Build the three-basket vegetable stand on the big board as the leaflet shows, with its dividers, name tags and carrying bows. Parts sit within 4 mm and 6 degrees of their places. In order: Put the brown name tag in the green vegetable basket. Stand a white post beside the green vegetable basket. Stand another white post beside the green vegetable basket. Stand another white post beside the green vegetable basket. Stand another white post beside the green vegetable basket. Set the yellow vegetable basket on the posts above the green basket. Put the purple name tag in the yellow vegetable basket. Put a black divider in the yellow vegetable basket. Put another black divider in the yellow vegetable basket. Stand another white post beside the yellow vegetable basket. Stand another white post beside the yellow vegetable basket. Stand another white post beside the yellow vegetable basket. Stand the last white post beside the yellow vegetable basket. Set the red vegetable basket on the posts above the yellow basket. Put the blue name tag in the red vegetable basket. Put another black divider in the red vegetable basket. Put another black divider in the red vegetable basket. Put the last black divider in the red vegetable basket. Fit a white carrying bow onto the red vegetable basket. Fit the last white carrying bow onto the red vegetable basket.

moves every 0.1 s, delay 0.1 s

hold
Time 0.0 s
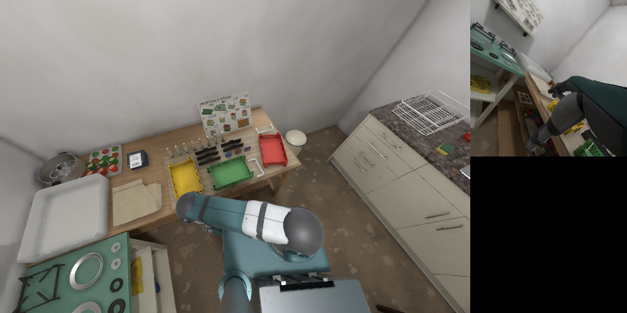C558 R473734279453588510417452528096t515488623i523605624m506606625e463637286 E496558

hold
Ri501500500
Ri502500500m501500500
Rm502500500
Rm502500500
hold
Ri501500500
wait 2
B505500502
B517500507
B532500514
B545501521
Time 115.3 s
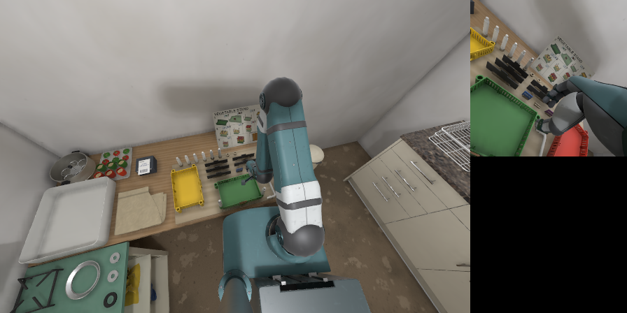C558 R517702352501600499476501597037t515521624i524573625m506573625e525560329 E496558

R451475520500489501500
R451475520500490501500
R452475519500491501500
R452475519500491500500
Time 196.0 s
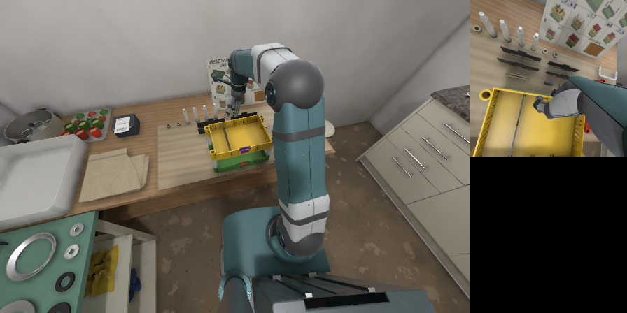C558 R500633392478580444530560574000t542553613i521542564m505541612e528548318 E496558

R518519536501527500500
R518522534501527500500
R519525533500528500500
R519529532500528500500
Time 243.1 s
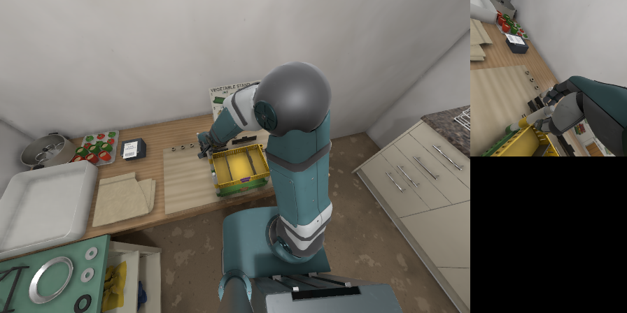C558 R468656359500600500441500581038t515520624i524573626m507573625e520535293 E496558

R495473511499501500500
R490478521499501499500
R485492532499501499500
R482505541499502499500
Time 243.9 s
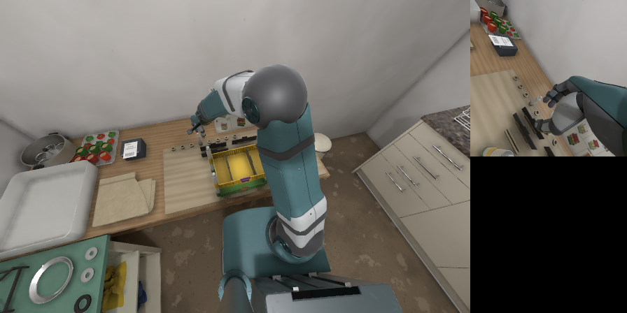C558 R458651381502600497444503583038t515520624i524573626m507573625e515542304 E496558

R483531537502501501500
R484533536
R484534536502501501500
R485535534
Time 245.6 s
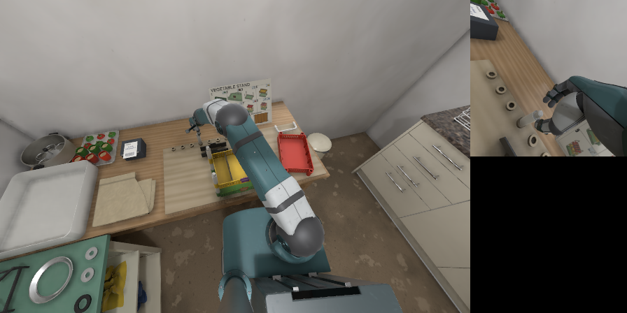C558 R442688414500600500446500584035t515522624i524572625m507572625e498584332 E496558

R500523500t500507499i500496499m500496499
R500522500t500501500i500500501m500499500
R500519500t500505499i500497500m500497500
R501512500t500497501i500500501m500500501
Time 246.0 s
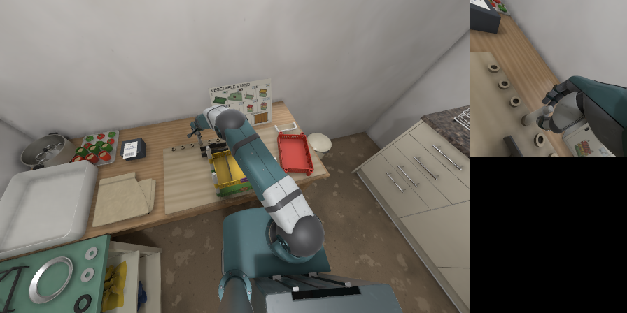C558 R442698414500600500446500584027t515527624i524570625m507569625e497591333 E496558

hold
Ri500501500
R500500500t500498500
Rt500506500i500493500m500495500
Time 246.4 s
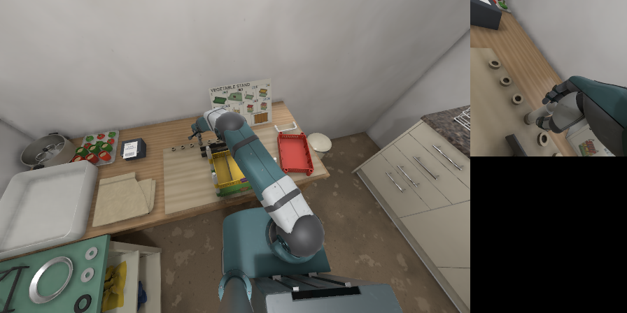C558 R442700414500600500446500584029t515525625i524569626m507569625e497592334 E496558

Rt500506500i500494500
Ri500494500m500494500
Rt500505500i500493500m500495500
Rt500505500m500495500
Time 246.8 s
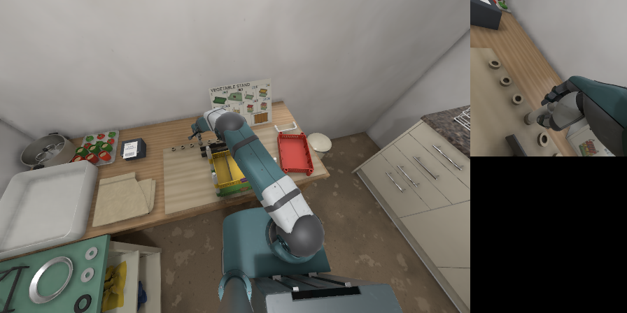C558 R442700414500600500446500584019t515530625i524563626m507564625e497592334 E496558

Rt500501499i500498499m500499499
Rt501507497i499497498m500497498
Rt501513496i499495498m499495498
R500498500t502516495i498493497m499494497
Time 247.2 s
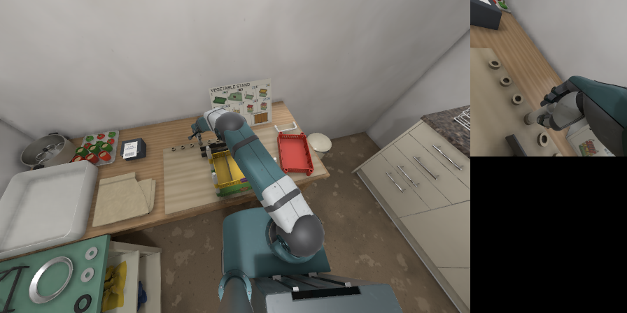C558 R442700414500600500446500584016t515530624i524561626m507562625e497592334 E496558

R500492500
R501484499i498492498
R504478498t501514496i499492498m500494498
R510474497500501500500
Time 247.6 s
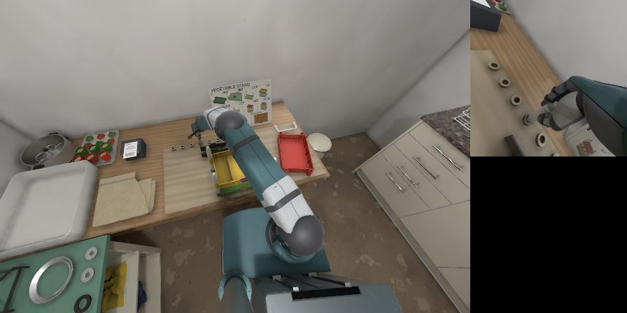C558 R442695414500600500446500584014t515532624i524561626m506562625e498587332 E496558

R521470493500502500500
R531468488500504500500
R539469485499505500500
R543472484499505499500
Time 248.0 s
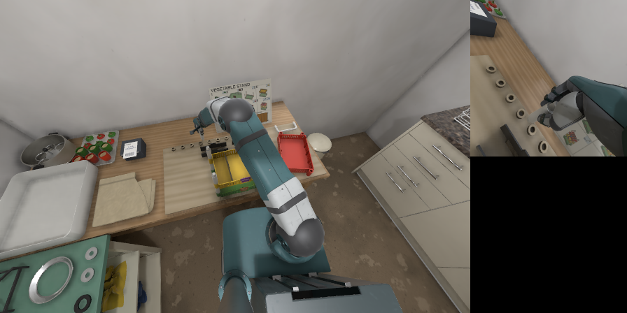C558 R451684411500600501449499586014t515532624i524561626m506562625e503574330 E496558

R546475484499505499500
R547477484499506500500
R548478483500506500500
R548478483499506499500
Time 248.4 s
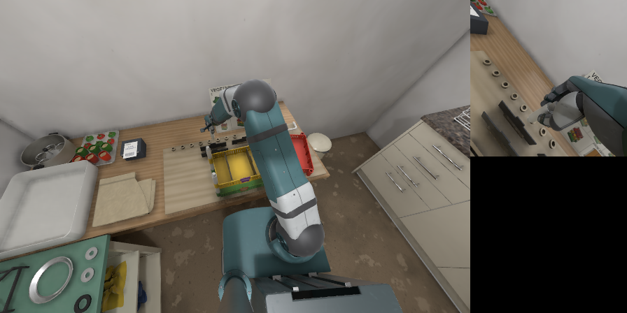C558 R472672403499600501458499591014t515532624i524561626m506562625e515555321 E496558

R548479483499507499500
R548480483499508500500
R549480483499508500500
R549479483499508499500
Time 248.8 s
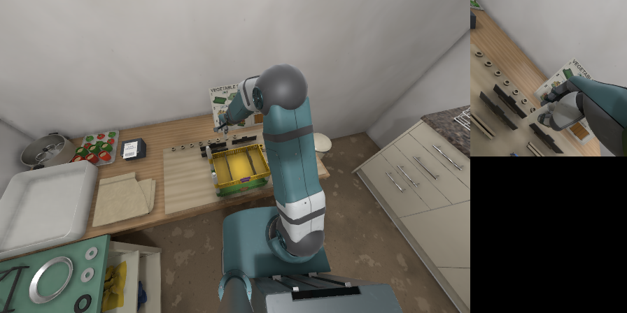C558 R489664396499600501466499594014t515532624i524561626m506562625e523546314 E496558

R550480483499508499500
R550481484499509499500
R550482483499510500500
R551484483500510500500
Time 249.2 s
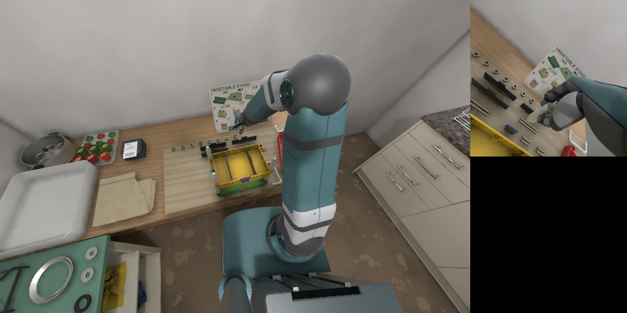C558 R509655388500600500478500598014t515532624i524561626m506562625e532537304 E496558

R551488483500510499500
R548494484499510499500
R537504488499508499500
R525512493500505499500
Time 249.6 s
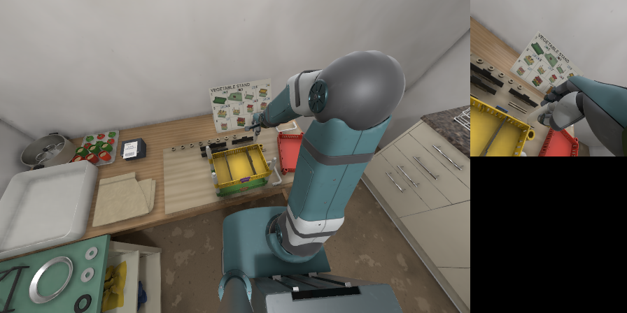C558 R529650381500600500493500600014t515532624i524561626m506562625e539532294 E496558

R514510497500503500500
hold
hold
hold
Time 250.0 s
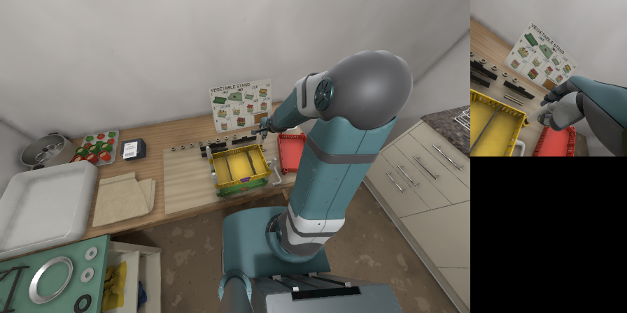C558 R535654379500600500498500600014t515532624i524561626m506562625e541532294 E496558

hold
hold
hold
R500504498
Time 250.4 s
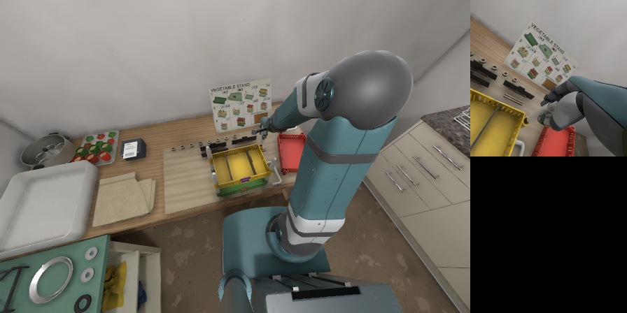C558 R536653379500600500498500600014t515532624i524561626m506562625e541532294 E496558

R500509498
R500511499
R500511499t502513496i498491497
R500511499
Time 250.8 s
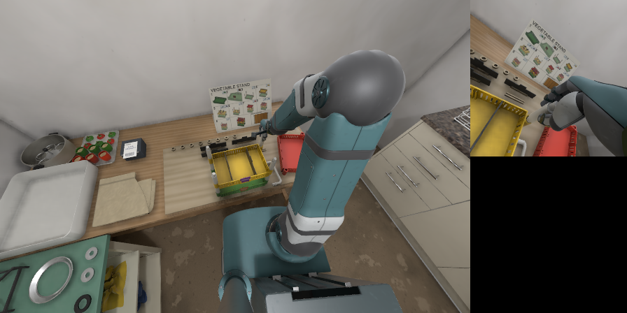C558 R536658378500600500498500600014t515532624i524561626m506562625e541534297 E496558

R500510499
R500506500
hold
hold
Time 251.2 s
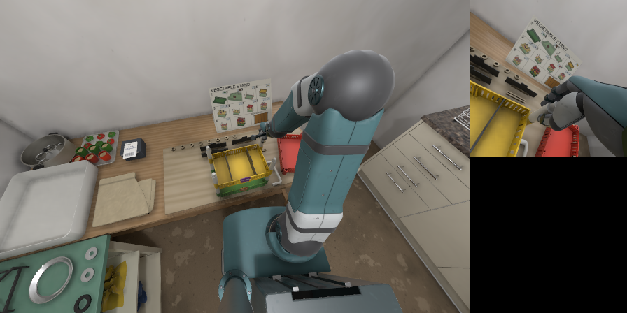C558 R535660378500600500498500600014t515532624i524561626m506562625e541535300 E496558

hold
Rt501507499i499496499m500497499
Rt499500500i500499500m500499500
Rt500498500i500502500m500502500
Rt500497500i500504500m500504500
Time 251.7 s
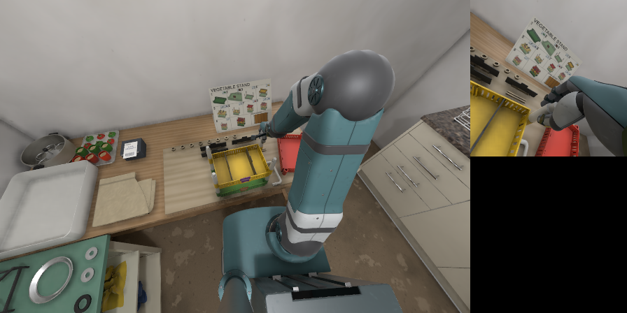C558 R535660378500600500498500600016t514530625i524561626m506562625e541535300 E496558

hold
Ri500504500
hold
hold
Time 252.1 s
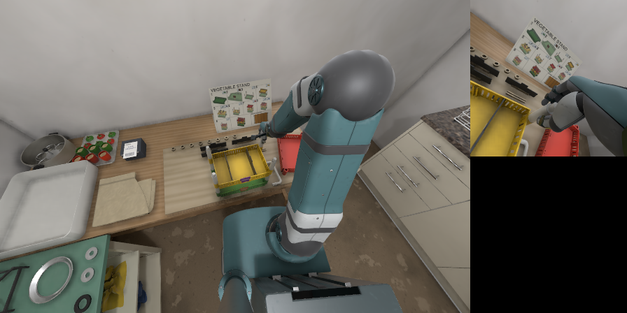C558 R535660378500600500498500600023t514528624i524566626m506566625e541535300 E496558

R500494500
R500483500
R501474500
R501470500499499499500
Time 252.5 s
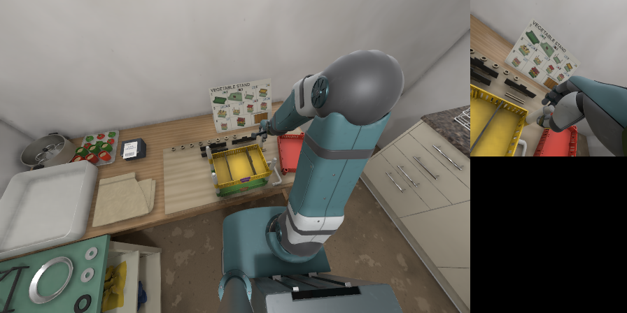C558 R536654378500600501498499600023t514528624i524567626m506566625e541532294 E496558

R505473504498496497500
R512480509495492493500
R518492513492487489500
R521505514490483487500
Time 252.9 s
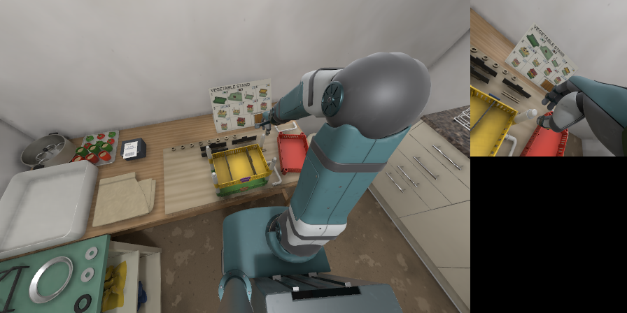C558 R540646381510599494487507599023t515528624i524567626m506566625e542531291 E496558

R522515514489480486500
R521522512489478487500
R520526510489477488500
R519529508489477489500
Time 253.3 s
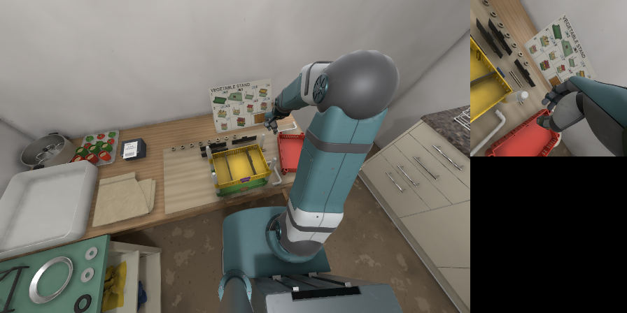C558 R549653385530594486463526589023t515528624i524567626m506566625e543535301 E496558

R519530507489476490500
R519531506489476492500
R519531506489476493500
R519532506489475494500
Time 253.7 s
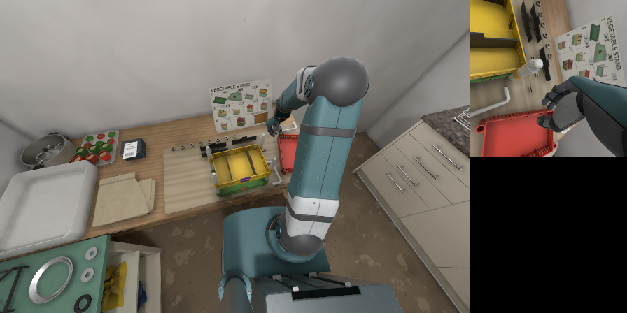C558 R559667389550585485438548562023t515528624i524567626m506566625e547547318 E496558

R519534506489474495500
R519536506489474496500
R519539506489475498500
R519543505490476499500
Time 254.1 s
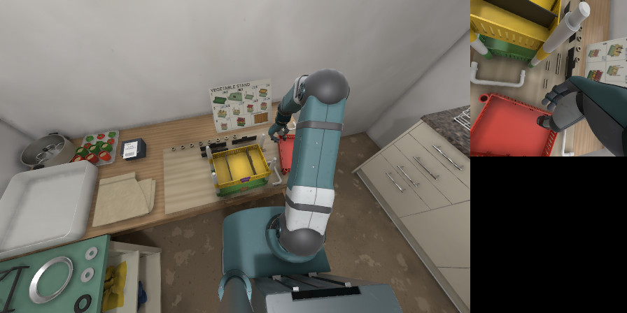C558 R567683392559580492423559525023t515528624i524567626m506566625e551560331 E496558

R515541504492481500500
R510535502495488500500
R505523501498493500500
R501510500
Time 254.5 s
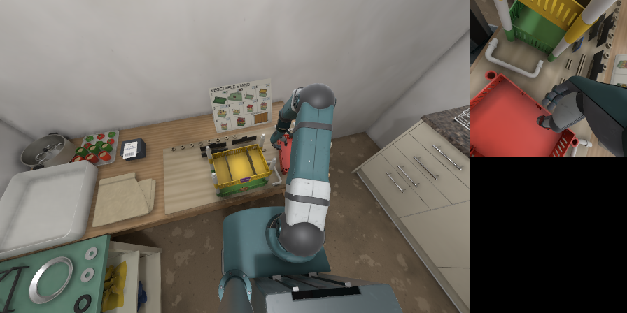C558 R572697393560580497420560504023t515528624i524567626m506566625e554571338 E496558

hold
hold
hold
hold
R500507500
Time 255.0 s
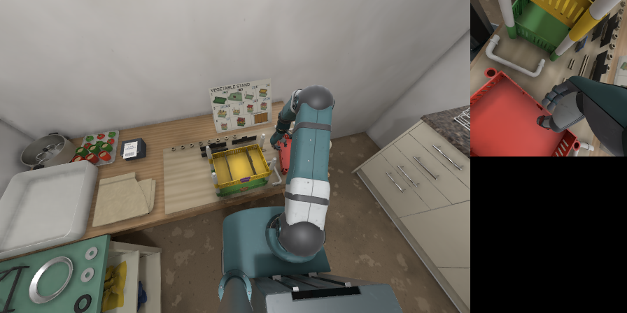C558 R572698393560580498420560503023t515528624i524567626m506566625e554573339 E496558

R500515500
R500520501
R500521501
R500521499
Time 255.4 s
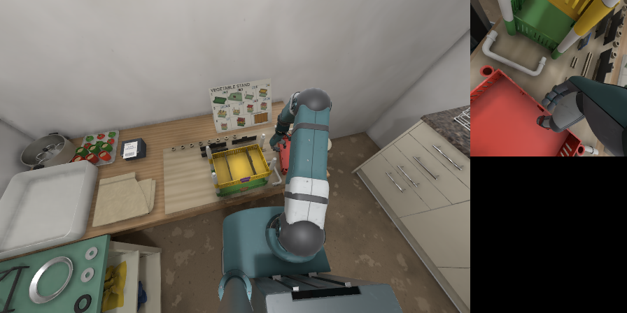C558 R572705393560580498420560503023t515528624i524567626m506566625e554579341 E496558

R500519499500500500500
R500511500
R500504500
hold
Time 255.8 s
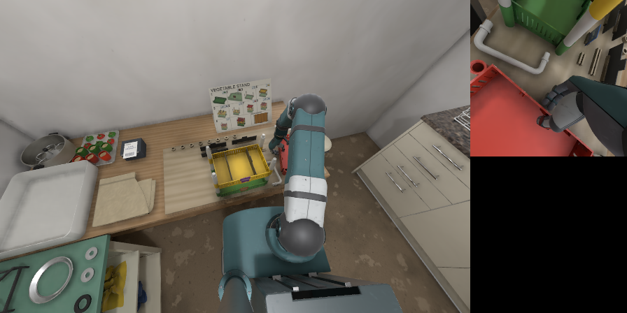C558 R572711393560580497420560503023t515528624i524567626m506566625e555583343 E496558

hold
Rt501506500i500494500m500495500
hold
Rt500506500i500493500m500495500
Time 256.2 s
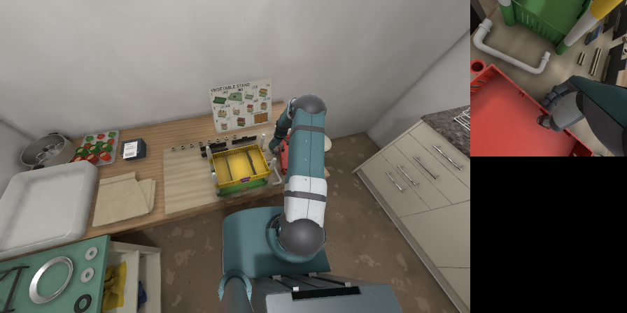C558 R572711393560580498420560503017t515531625i524563626m506562625e555583343 E496558

Rt500500499i500493500m500495500
Rt500505499i499497499m500498499
R500500500t501511497i499496498m500496498
Rt502517495i498494497m500495497
Rm500494497
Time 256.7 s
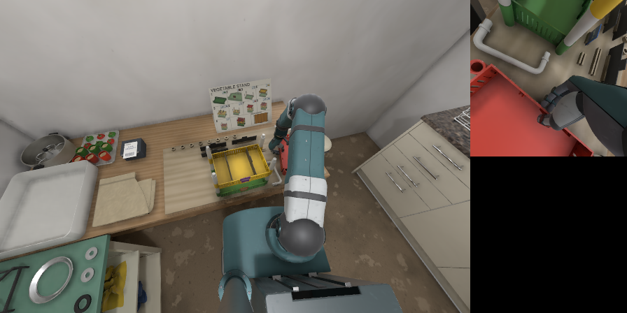C558 R572711393560580498420560503014t515532625i524560626m506561626e555583343 E496558

R500499500m500493497
R500493500
R500486500t501513496
R500480500m499492496
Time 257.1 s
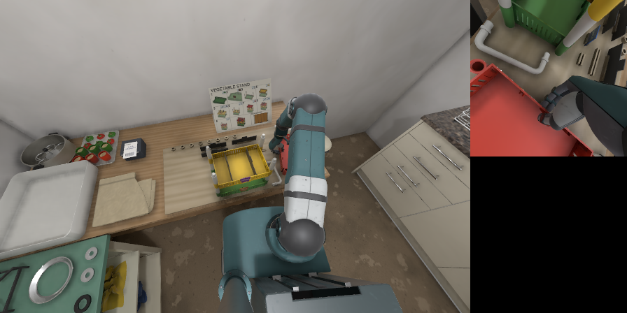C558 R572710393560580497420560503013t515534624i524560626m507562625e555582342 E496558

R499476500
R499477500
R499481500
R500489500
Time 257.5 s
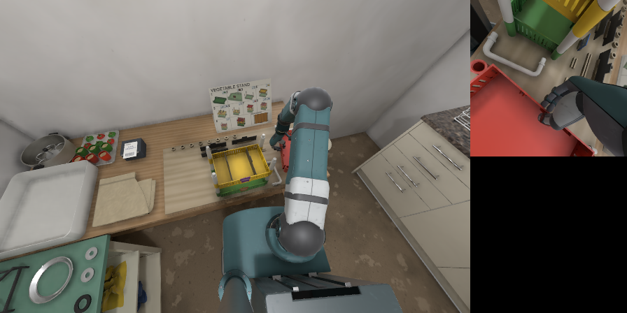C558 R572701393560580498420560503012t515534624i523560626m506562625e554575340 E496558

hold
R500499500
hold
hold
R498487500499501500500
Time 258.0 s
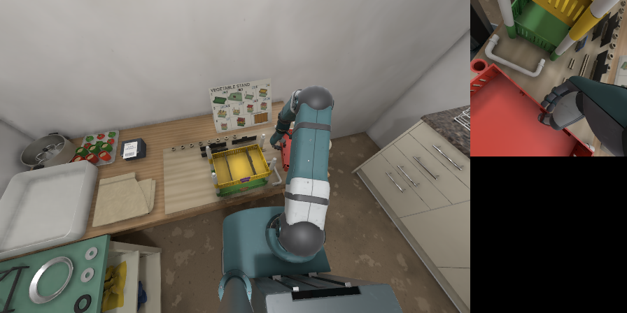C558 R572699393560580498420560503012t515534624i523560626m506561625e554574339 E496558

R496473500497503500500
R491460500495506500500
R487452500493509500500
R484449500492511499500
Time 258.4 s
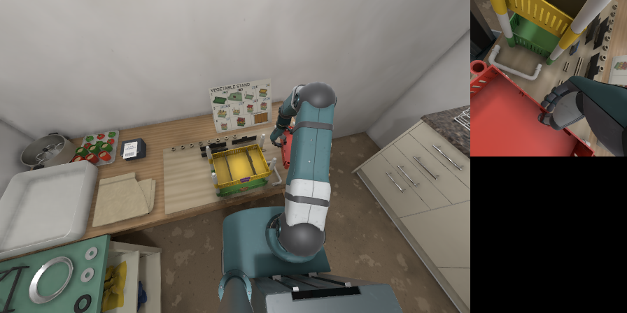C558 R569686393559580490420560505012t515534624i523560626m506562625e552567335 E496558

R481448499490512499500
R478449498489513498500
R477450498490514497500
R474452496491516496500
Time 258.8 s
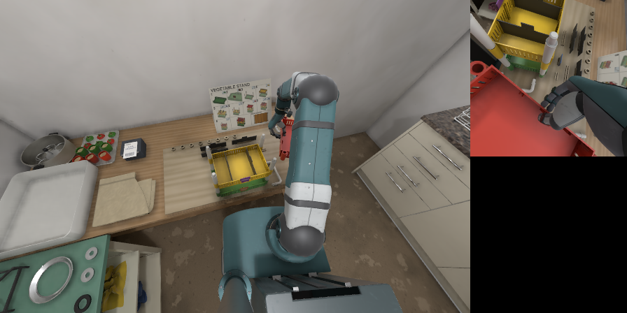C558 R562664391556576468422562511012t515534624i523560625m506562625e548561332 E496558

R471454494492516494500
R468458491494517493500
R465464489498518493500
R462473489501517492500
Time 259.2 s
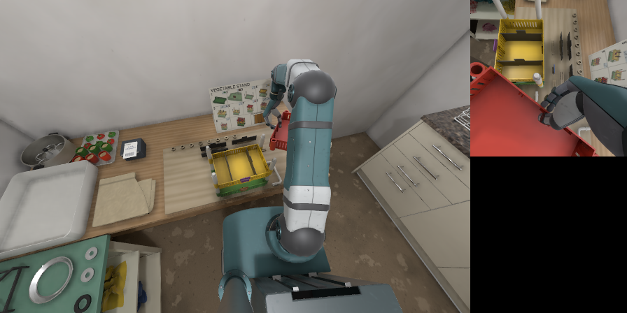C558 R552647388552570451429568521012t515534624i523560625m506562625e544557329 E496558

R461480488503517493500
R461485489505517493500t500512497m500493498
R461488489506517494500
R462490489507517495500
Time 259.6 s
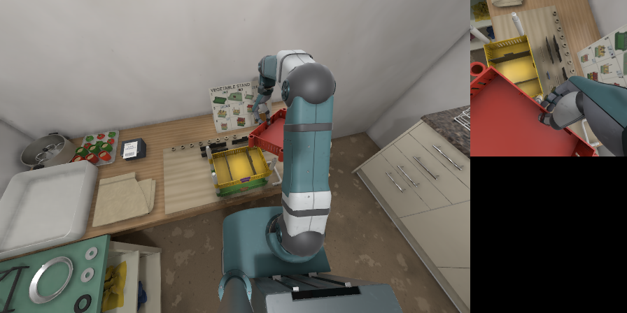C558 R533637382543568441446572544012t515534624i523560625m506562625e536548320 E496558

R462491489507517496500
R462493489508517497500
R462496489508517498500
R463500489507516499500
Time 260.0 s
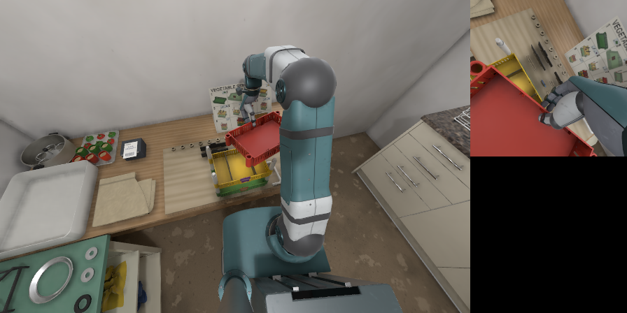C558 R516634378531574440463567564012t514534624i523560625m506562625e531542311 E496558

R466505489507515500500
R474512492505512500500
R483516495503508500500
R493512498
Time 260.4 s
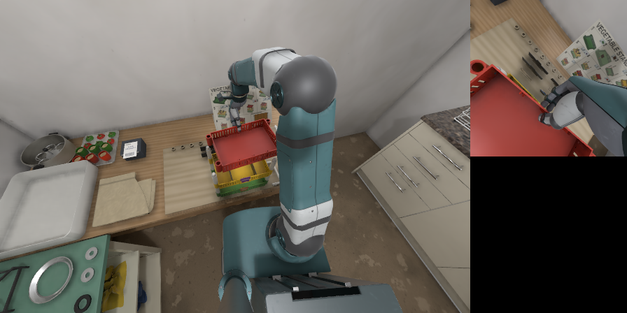C558 R503637374519579442475561575012t514534624i523560625m506562625e528540307 E496558

R498504499500501499500
hold
R501498500
R501499500499500499500
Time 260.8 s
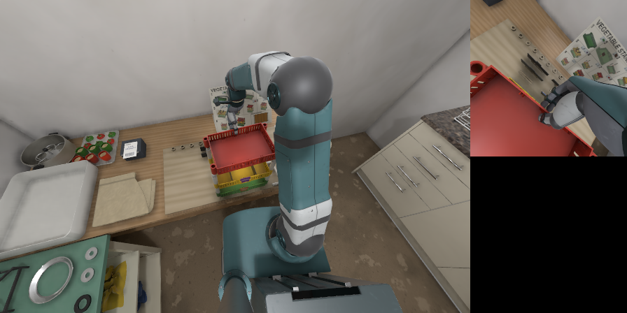C558 R500640373517580443478560577012t514534624i523560625m506562625e527540308 E496558

hold
R500499500
hold
R500500500
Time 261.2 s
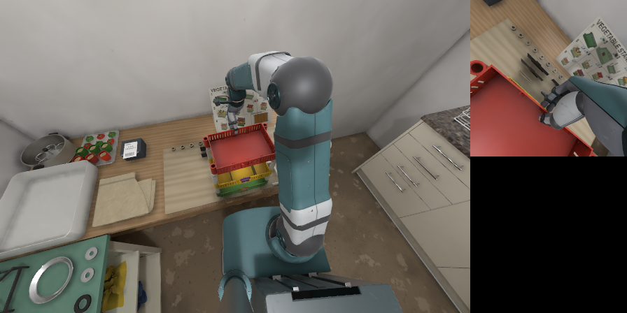C558 R501640373517580442478560577012t514534624i523560625m506562625e527540308 E496558

R501504500498501499500
R501507499497502499500
R501508500
R500508500t502512496m500492497
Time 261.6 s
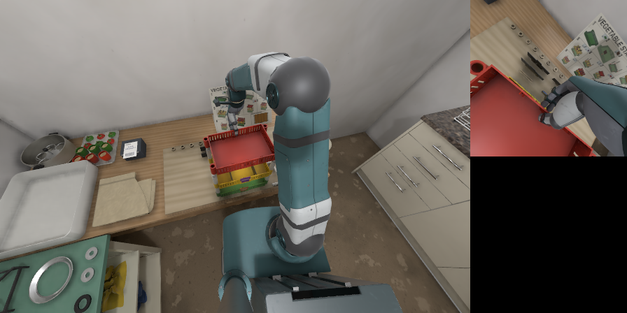C558 R501643373516579441479562576012t514534624i523560625m506562625e526542309 E496558

R500506499500500500500
R500504499501500500500
R501503499502500501500
R501503499
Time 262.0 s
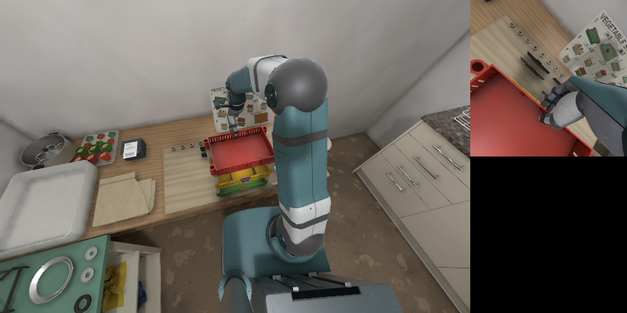C558 R501646373516580442479560577012t515534624i523560625m507562625e527541309 E496558

R500504499
R500506500
R500505500
hold
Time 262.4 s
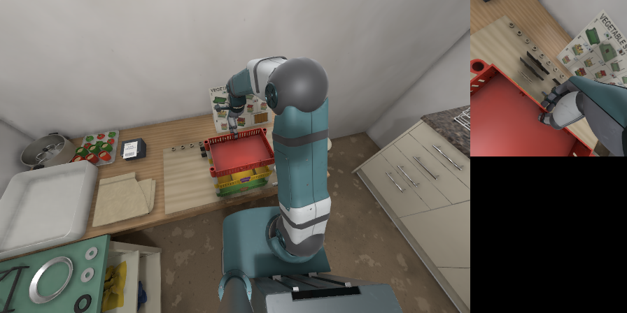C558 R501648373516581443479559578012t515534624i523560625m507562625e526542310 E496558

hold
hold
hold
hold
R500499500500500500500t500506498i500497499m499496498
